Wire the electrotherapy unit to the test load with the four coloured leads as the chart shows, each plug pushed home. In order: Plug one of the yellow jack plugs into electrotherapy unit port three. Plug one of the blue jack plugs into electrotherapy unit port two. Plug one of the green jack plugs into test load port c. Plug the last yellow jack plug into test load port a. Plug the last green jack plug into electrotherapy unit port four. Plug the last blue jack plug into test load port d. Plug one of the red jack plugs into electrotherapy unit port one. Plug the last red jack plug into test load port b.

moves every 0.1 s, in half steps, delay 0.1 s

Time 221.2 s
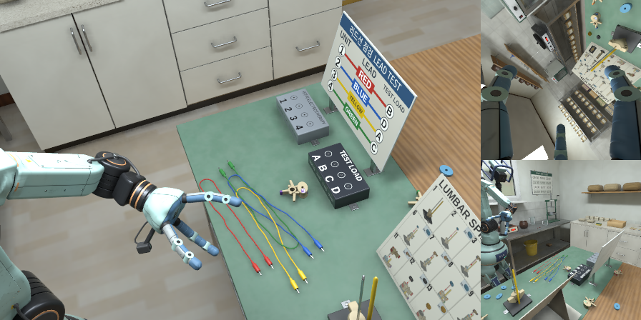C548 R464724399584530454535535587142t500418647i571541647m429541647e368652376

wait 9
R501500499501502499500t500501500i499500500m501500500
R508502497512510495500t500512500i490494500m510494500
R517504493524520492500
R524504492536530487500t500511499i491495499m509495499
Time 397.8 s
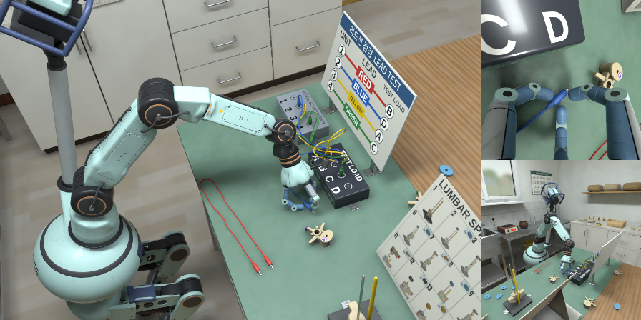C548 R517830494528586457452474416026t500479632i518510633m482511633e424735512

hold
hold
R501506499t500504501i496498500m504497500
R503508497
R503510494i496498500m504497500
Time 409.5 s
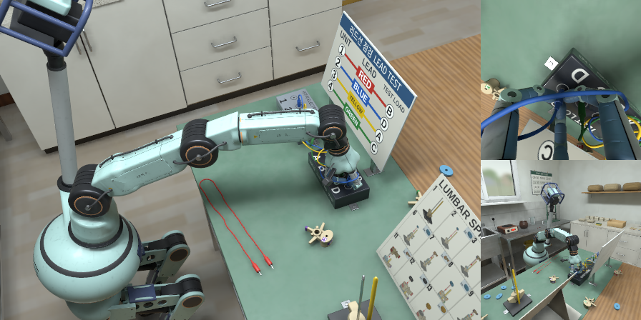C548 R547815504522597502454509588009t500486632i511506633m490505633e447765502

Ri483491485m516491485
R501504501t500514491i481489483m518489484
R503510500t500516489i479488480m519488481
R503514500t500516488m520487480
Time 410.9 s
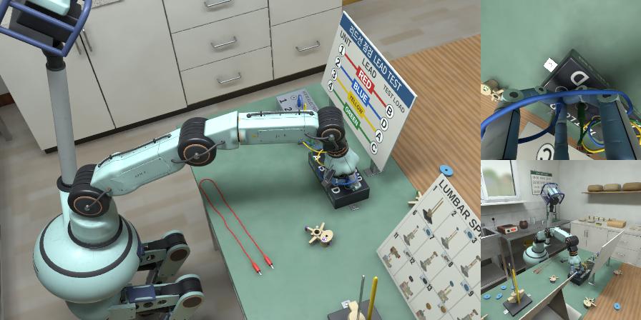C548 R547817504523597502454509588007t500488631i511506632m491506631e446763502

R504528501
R504528501
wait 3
R504524501t500514491i481489484m518489484
R504520501t500506496i491495493m508495493
Rt500496500i502502499m496502499
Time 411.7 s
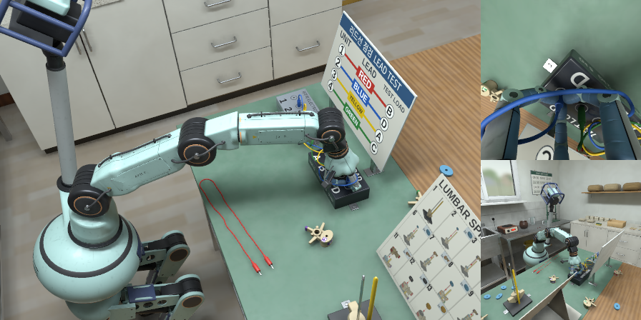C548 R547817504523597502454509588007t500487631i511506631m491506631e446763502

Rt500492502i507504502m491505502
R503516500t500491503i508505503m490505503
R501500501i508505503m491504502
R500496500t500498501i508505504m497501501
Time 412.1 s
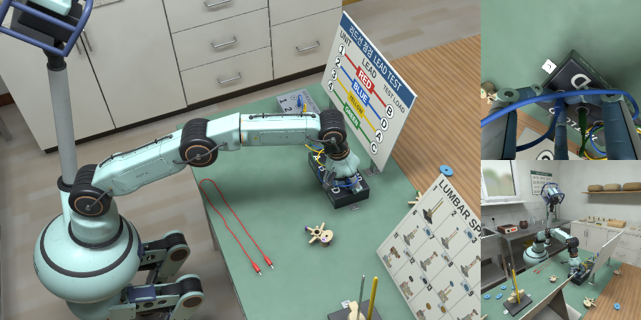C548 R547819504522598502454509588018t500481632i513507630m485509632e447764502

R500490500i507504503
R500468500t500501500m501500500
R500450500501504499500i501500500
R499456499503528494500t500501499i498498499
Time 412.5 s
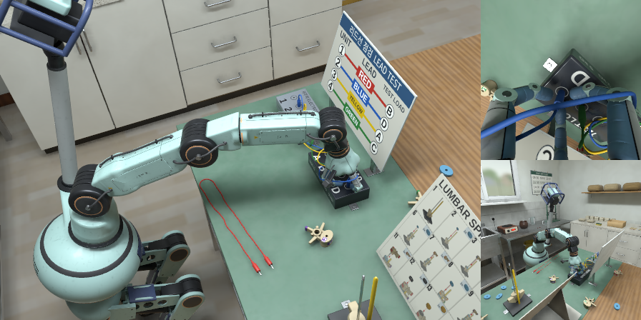C548 R547816504522597502454509588028t500479633i521512634m482510633e447765502

R497466497505554488500i497498499
R494468497509572484500
R496470496510578482500t500499500
R494470495512580484500
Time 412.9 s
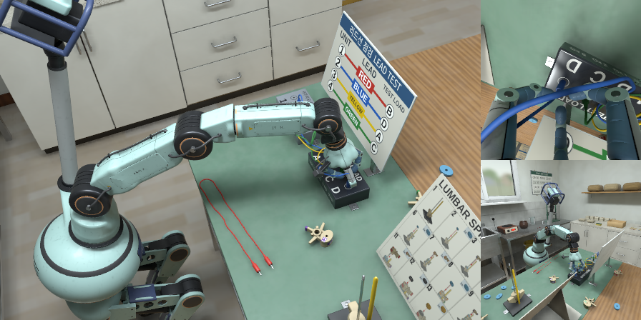C548 R547810504528596497487506599026t500480633i519511633m482511633e443757504

R491470495513584482500
R488472495515584484500
R490484499516578485500t500500499
R491490498516578482500t500500499
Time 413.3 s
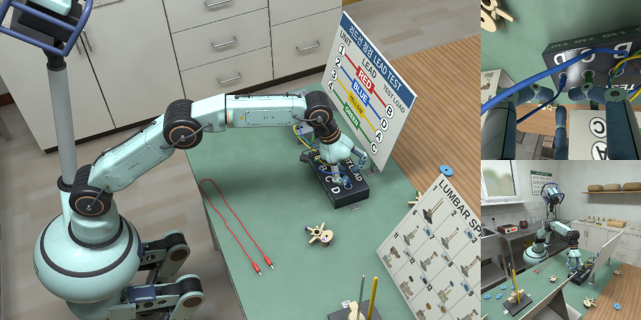C548 R546806503534593488547494588026t500479633i518510633m482511633e438749506

R490492496516580482500t500500499
R491492498519578482500
R490494496519578482500
R488492495519578479500
